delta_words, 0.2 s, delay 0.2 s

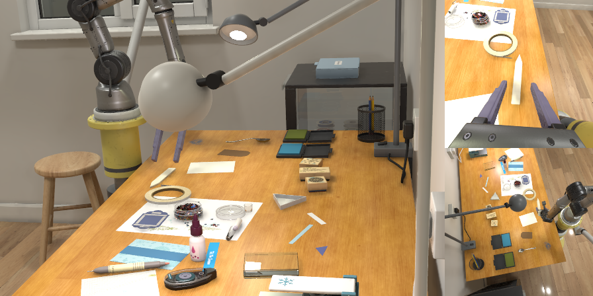R -186 555 1773, -21 76 -62, -95 0 32, 52. Camera 1351, -2 29 96, 100 6 0

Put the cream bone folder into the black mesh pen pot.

R right 5 down 24 away 7
